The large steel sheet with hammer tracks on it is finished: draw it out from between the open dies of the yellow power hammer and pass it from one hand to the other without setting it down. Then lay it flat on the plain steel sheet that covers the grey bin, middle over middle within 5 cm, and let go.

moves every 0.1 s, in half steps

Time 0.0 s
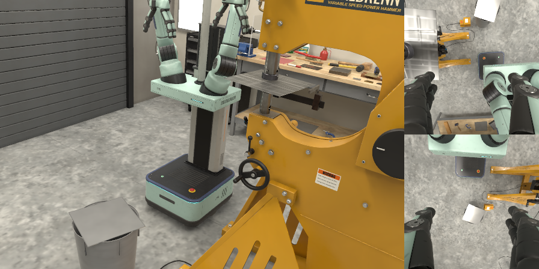C524 R449571728500600500581500442152t500408677i515590678m485590678e434529811 L539558717500600500419500559152t500592677i515409678m485409678e556524797

hold
R500502500 L500502500
R500508500e500508500 L500508500e500508500
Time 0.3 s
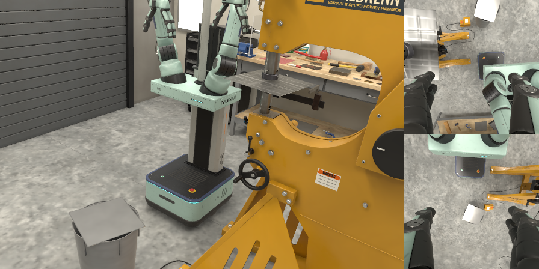C524 R449571728500600500581500442152t500408677i515590678m485590678e434529811 L539558717500600500419500558152t500592677i515409678m485409678e556524797

R500516500e500518500 L500516500e500518500
R500524500e500526500 L500524500e500526500
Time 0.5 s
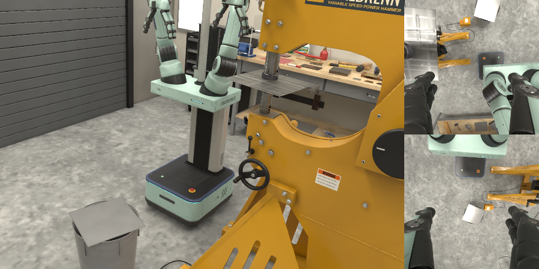C524 R449573728500600500581500442152t500408677i515590678m485590678e434531811 L539560717500600500419500558152t500592677i515409678m485409678e556525797

R500530500e500532500 L500530500e500532500
R500538500e500538500 L500538500e500538500
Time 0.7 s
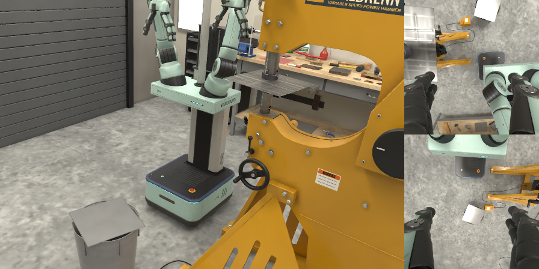C524 R449576728500600500581500442152t500408677i515590678m485590678e434534811 L539563717500600500419500558152t500592677i515409678m485409678e556529797

R500546500e499542501 L500546500e501542501
R500554500e498542504 L500552500e501544504
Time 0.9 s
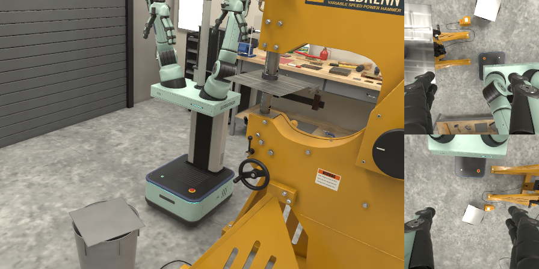C524 R449581728500600500581500442152t500408677i515590678m485590678e434538811 L539568717500600500419500558152t500592677i515409678m485409678e556533797

R500550500e498542504 L500550500e500544503
R499546501e499542501 L499546501e499544501
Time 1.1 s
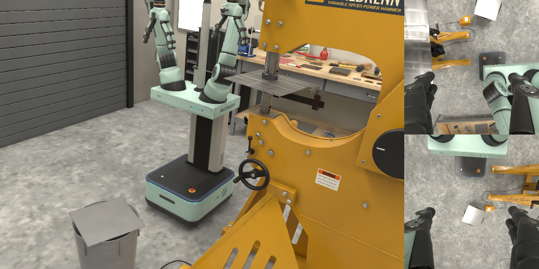C524 R449587728500600500581500442152t500408677i515590678m485590678e433543811 L539573717500600500419500558152t500592677i515409678m485409678e556537798

R499542501e499544501 L500544500e499544501
R500542500e500544500 L500542500e500544500
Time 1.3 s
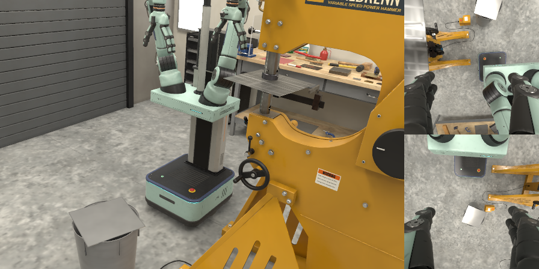C524 R448591728500600500581500441152t500408677i515590678m485590678e433547812 L539578717500600500419500558152t500592677i515409678m485409678e556542798

R501542499e500544500 L500542500e500544500
R500544500e500544500 L500544500e500544500
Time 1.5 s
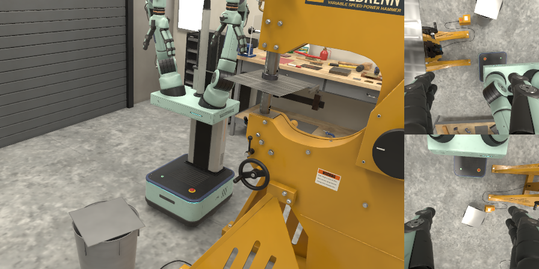C524 R449596728500600500581500442152t500408677i515590678m485590678e433552811 L539582717500600500419500558152t500592677i515409678m485409678e556547798

R500542500e500544500 L500542500e500544500
R500542500e500542500 L500542500e500544500
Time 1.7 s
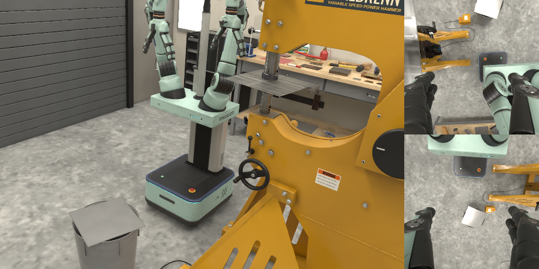C524 R448600728500600500581500442152t500408677i515590678m485590678e433556811 L539587717500600500419500558152t500592677i515409678m485409678e556551798

R501542501e500542500 L500542500e500542500
R500542500e500542500 L500540500e500542500
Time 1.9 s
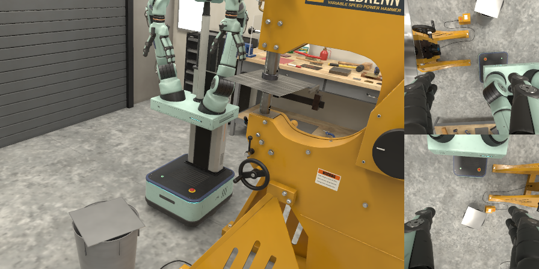C524 R449605728500600500581500442152t500408677i515590678m485590678e433561811 L539592717500600500419500558152t500592677i515409678m485409678e556556798

R500540500e500542500 L499538501e500542500
R500542500e500542500 L499542501e500542500
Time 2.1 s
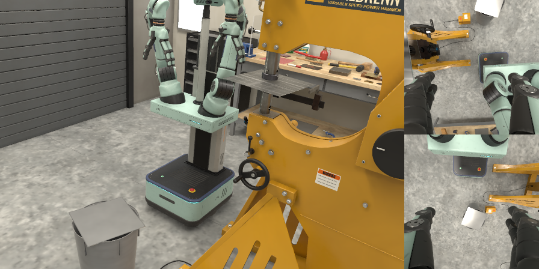C524 R449609728500600500581500442152t500408677i515590678m485590678e433565811 L539596717500600500419500558152t500592677i515409678m485409678e556560798

R500542500e500542500 L500544500e500542500
R500542500e500542500 L500542500e500542500
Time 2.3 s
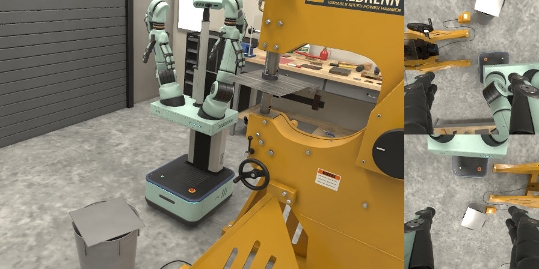C524 R449614728500600500581500442152t500408677i515590678m485590678e433569811 L539600717500600500419500559152t500592677i515409678m485409678e556564798

R500540500e500542500 L500540500e501542499
R500542500e500542500 L500542500e500542500
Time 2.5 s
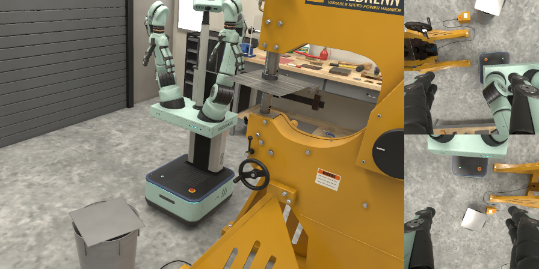C524 R449618728500600500581500442152t500408677i515590678m485590678e433574811 L539605717500600500419500559152t500592677i515409678m485409678e556569798

R500542500e500542500 L500542500e500542500
R500540500e500542500 L500540500e500542500
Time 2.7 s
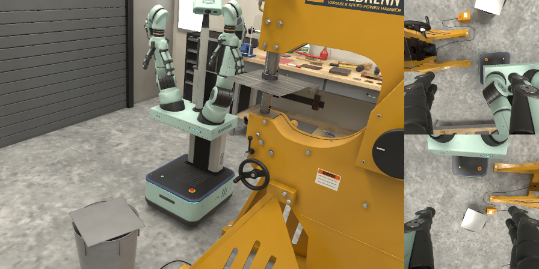C524 R449622728500600500581500442152t500408677i515590678m485590678e433578811 L539609717500600500419500558152t500592677i515409678m485409678e556573798

R500540500e500542500 L500540500e500542500
R500542500e501542501 L500542500e500542500
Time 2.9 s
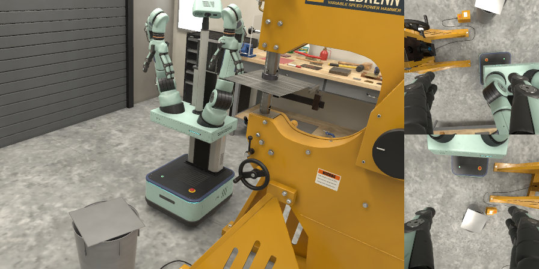C524 R449626728500600500581500442152t500408677i515590678m485590678e433583811 L539613717500600500419500558152t500592677i515409678m485409678e556577798

R500544500e501542501 L500544500e500542500
R500542500e500542500 L500542500e500542500
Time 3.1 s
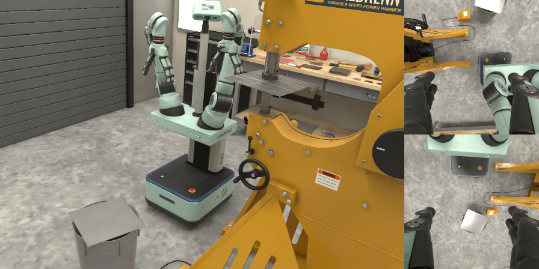C524 R449631728500600500581500442152t500408677i515590678m485590678e433587811 L539618717500600500419500558152t500592677i515409678m485409678e556582798

R499540501e500542500 L500540500e500542500
R499540501e500542500 L500540500e500542500
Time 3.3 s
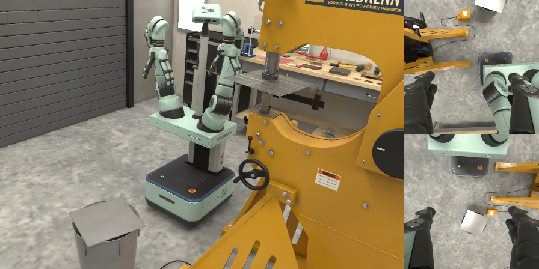C524 R449635728500600500581500442152t500408677i515590678m485590678e433591811 L539622717500600500419500558152t500592677i515409678m485409678e556586798

R500542500e500542500 L500542500e500542500
R500540500e500542500 L500540500e500542500
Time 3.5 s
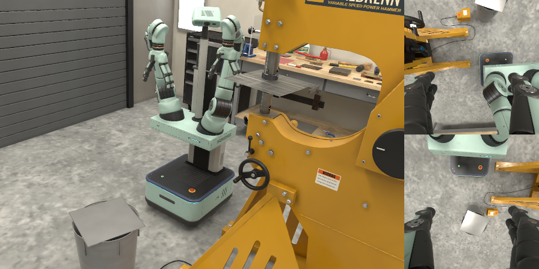C524 R449640728500600500581500442152t500408677i515590678m485590678e433596812 L539627717500600500419500558152t500592677i515409678m485409678e556591798

R500542500e500542500 L500540500e500542500
R500540500e500542500 L500540500e500542500
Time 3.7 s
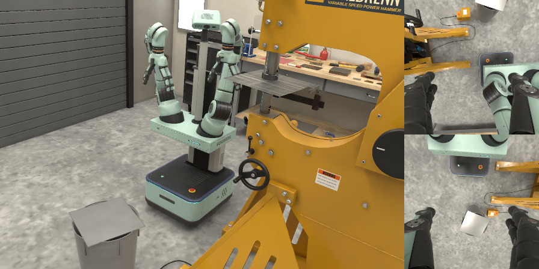C524 R449644728500600500581500442152t500408677i515590678m485590678e433600811 L539631717500600500419500558152t500592677i515409678m485409678e556595798

R500536500e501542499 L500538500e500542497
R500530500e503544497 L500530500e500542494
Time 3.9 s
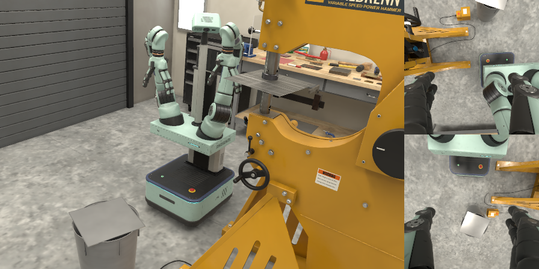C524 R449648728500600500581500442152t500408677i515590678m485590678e433605811 L539635717500600500419500558152t500592677i515409678m485409678e556599797

R500522500e503532497 L499522501e500532497
R500514500e501518499 L500514500e500516500
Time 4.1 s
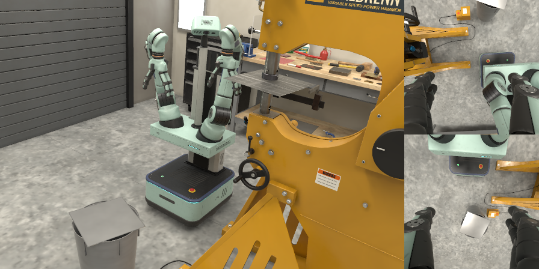C524 R449651728500600500581500442152t500408677i515590678m485590678e434609811 L539637717500600500419500559152t500592677i515409678m485409678e556603797

hold
hold
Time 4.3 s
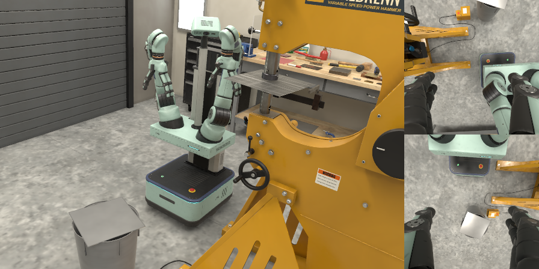C524 R449651728500600500581500442152t500408677i515590678m485590678e434609811 L539638717500600500419500559152t500592677i515409678m485409678e556604797

hold
R497500500499502499500t500504500i500497500m500497500 L500498500497500497500t500496500i500504500m500504500
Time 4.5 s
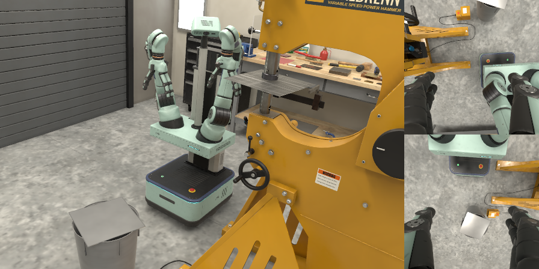C524 R449651728500600500581500441152t500408677i515590678m485590678e434609811 L539638717500600500419500558152t500592677i515409678m485409678e556604797

R494498500499504496500t500507500i500493500m500493500 L500496497496500493500t500493500i500508500m500508500
R492496500497506494500t500510500i500490500m500490500 L499492496492500488500t500490500i500510500m500510500
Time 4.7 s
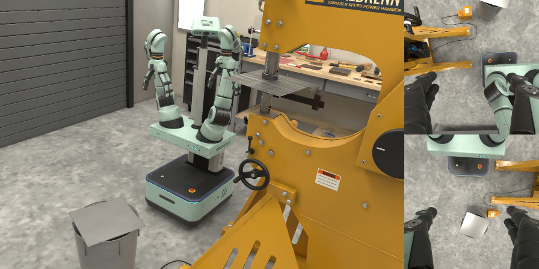C524 R448651728502600499580498440148t500414677i515585679m485585679e433609811 L539637717503600498419504558149t500587677i515416678m485416678e556604797

R487494498498508491500t500510500i500490500m500490500 L499488493488500484500t500489500i500510500m500510500
R485492498495510488500t500509500i500490500m500490500 L500482492483500475500t500491500i500510500m500510500
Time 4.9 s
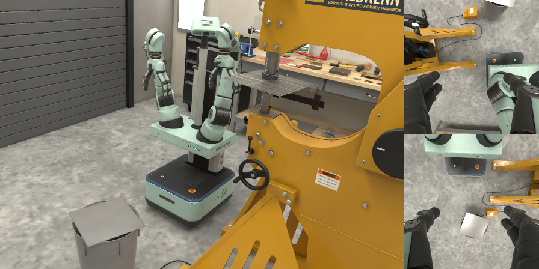C524 R447650727505600498578495438135t500420677i515578679m485578679e432609812 L539636716510599493419512558135t500580677i515422678m485422678e555604798

R480490496495512486500t500507500i500489500m500489500 L501480489480498472500t500493500i500510500m500510500
R476488498494516484500t500506499i500490499m500490499 L499480487479498468500t500494500i500511500m500511500
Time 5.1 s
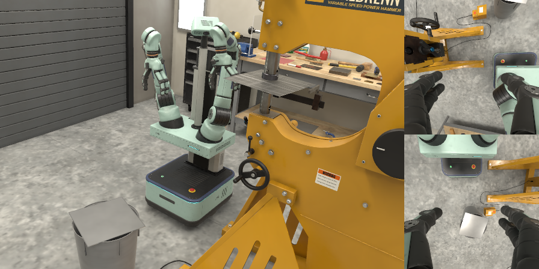C524 R445649727510599496575489434124t500425677i515572679m485572679e430609813 L539634714520597486421525556125t500575677i515428678m485428678e552604800

R475486496492518483500t500506499i500490499m500490499 L499480487479500468500t500494500i500511500m500511500
R472484496492518480500t500506500i500490500m500490500 L499480487479500468500t500494500i500511500m500511500
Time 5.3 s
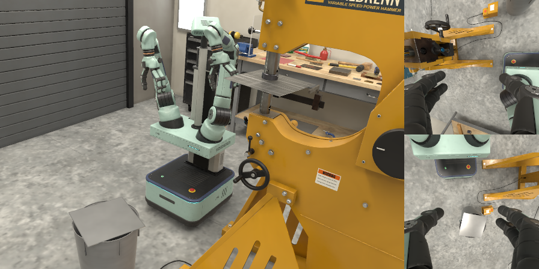C524 R442647726516598492569483430114t500429676i515565678m485565678e428609815 L539631713532592479425538554114t500571677i515435678m485435678e549604802

R472486496492518480500t500507500i500489500m500489500 L499480487477500469500t500493500i500511500m500511500
R472486496492518480500t500508500i500488500m500488500 L501480486477500469500t500492500i500511500m500511500
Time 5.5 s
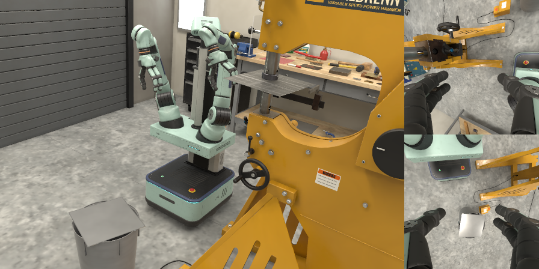C524 R440646726523597488563476426104t500432677i515559678m485559678e425609817 L540629711542586471430551550104t500568677i515441678m485441678e547604804

R473486497491518478500t500509500i500488500m500488500 L502478487477500469500t500492500i500511500m500511500
R472486496491518478500t500509500i500488500m500488500 L502480487479498468500t500491500i500512500m500512500
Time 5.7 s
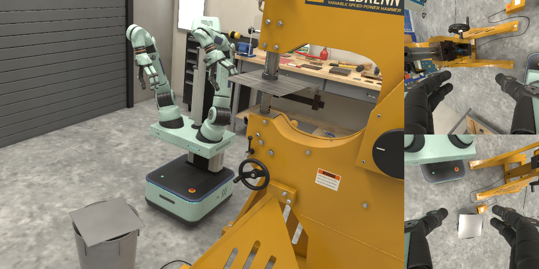C524 R437644725529594483556469423091t500438677i515552678m485552678e423609820 L540627709551579465436562545092t500563677i515448678m485448678e544605806

R472486496492518480500t500509500i500488500m500488500 L501482486479498468500t500491500i500512500m500512500
R475486496492518480500t500509500i500488500m500488500 L501482486479500468500t500491500i500512500m500512500
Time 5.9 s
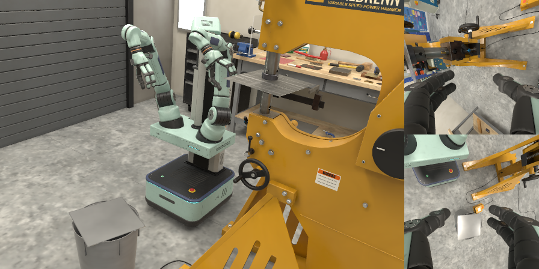C524 R434643725535591479548463420079t500443677i515545678m485545678e421609822 L541625708560569460443572539079t500557677i515455678m485455678e541605808

R475484496491518481500t500509500i500495500m500495500 L501482486477500469500t500491500i500512500m500512500
R473486497491520481500t500509500i500495500m500495500 L502480487477500469500t500491500i500505500m500505500
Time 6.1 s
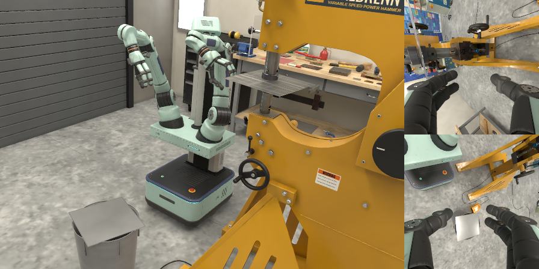C524 R432641724539588473540458419070t500449677i515541678m485541678e419609825 L541622706567558455452581533067t500552677i515462678m485462678e538606811

R472486496492520480500t500510500i500498500m500498500 L501480486477500469500t500490500i500505500m500505500
R473486497492518480500t500506500i500499500m500499500 L501482486479500468500t500489500
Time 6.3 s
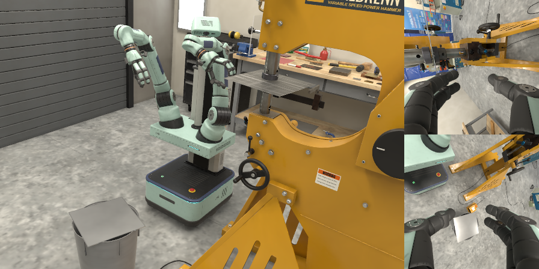C524 R429639724543584468531453417062t500454677i515539678m485539678e418609828 L541620705573547451461588526060t500546677i515463678m485463678e535607813

R475486496492518480500t500506499i500494499m500494499 L503482486479500468500t500489500
R475486496491518481500t500501500i500499500m500499500 L505484485477502469500t500497499i500504499m500504499
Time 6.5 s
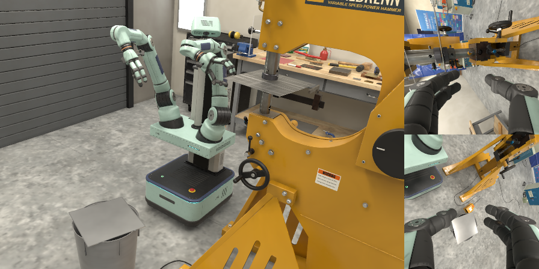C524 R426638723547580463522449417058t500457676i515537678m485537678e417609830 L542618703578534448472594519052t500539677i515465678m485465678e532608815

R475486496491518481500t500504500 L505484485476504471500t500491497i500509498m500509498e492506515
R473486497492518480500t500506500i500497500m500497500 L506486483477506469500t500497500i500500499m500500499
